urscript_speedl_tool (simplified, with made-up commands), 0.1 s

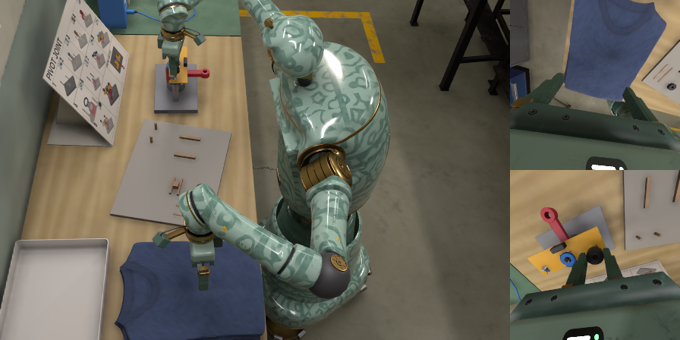R -162 1204 1387, 0 100 0, -10 0 -99, 30. L -40 1139 669, 0 100 0, -15 0 99, 110. Base. Camera 2164, 5 77 64, 100 -7 0

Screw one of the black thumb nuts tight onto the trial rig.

right: speedl(in_tool([0.003, 0.000, 0.023, 0.00, 0.00, 0.00]), a=5)
right: rq_move(255)
left: speedl(in_tool([0.000, 0.000, 0.000, 0.00, 0.00, 0.00]), a=5)
left: rq_move(0)
set_base([0.000, 0.000, 0.00])
